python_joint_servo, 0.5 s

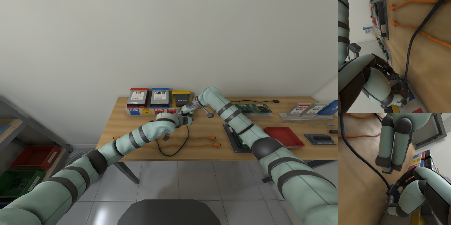R joints 55 30 -32 75 100 -85 -41, 581 -94 844, 23 2 -97, -6 100 1, 11, tips 15 23 91, 14 55 92, 5 37 53. L joints 50 16 -48 97 38 -65 -17, 534 -83 873, 74 1 -67, -1 100 1, 9, tips 14 -23 91, 15 -54 92, 5 -36 62. Torso joints 227. Base. Head 0 40. Camera 154 -1 1349, 67 0 -74, 0 -100 0
right.servo_j([0.960, 0.530, -0.554, 1.301, 1.741, -1.482, -0.715])
right.gripper.move(0.011)
right.move_thumb(0.015, 0.023, 0.091)
right.move_index(0.014, 0.055, 0.092)
right.move_middle(0.005, 0.037, 0.053)
left.servo_j([0.880, 0.278, -0.839, 1.699, 0.664, -1.132, -0.302])
left.gripper.move(0.009)
left.move_thumb(0.014, -0.023, 0.091)
left.move_index(0.015, -0.054, 0.092)
left.move_middle(0.005, -0.036, 0.062)
torso.move(0.227)
base.move(0.000, 0.000, 0.000)
head.move(-0.001, 0.691)

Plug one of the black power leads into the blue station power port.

right.servo_j([0.961, 0.528, -0.553, 1.295, 1.740, -1.480, -0.720])
right.gripper.move(0.000)
right.move_thumb(0.015, 0.032, 0.086)
right.move_index(0.017, 0.043, 0.086)
right.move_middle(0.005, 0.037, 0.054)
left.servo_j([0.919, 0.237, -0.864, 1.517, 0.624, -0.971, -0.381])
left.gripper.move(0.001)
left.move_thumb(0.015, -0.028, 0.089)
left.move_index(0.015, -0.050, 0.090)
left.move_middle(0.005, -0.037, 0.061)
